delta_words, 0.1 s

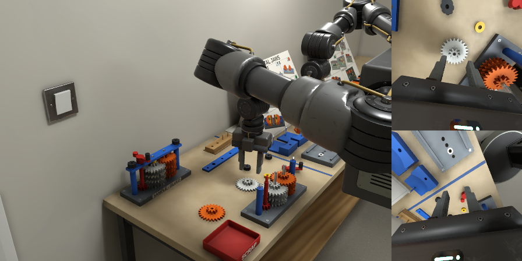R 368 555 1171, 0 100 0, 50 0 -86, 35. L 161 618 1043, 0 100 -1, 90 0 -44, 44. Base. Camera 1487, -1 42 91, 100 2 0

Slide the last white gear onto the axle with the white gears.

R right 0 L left 5 down 11 away 4 tipaway 0
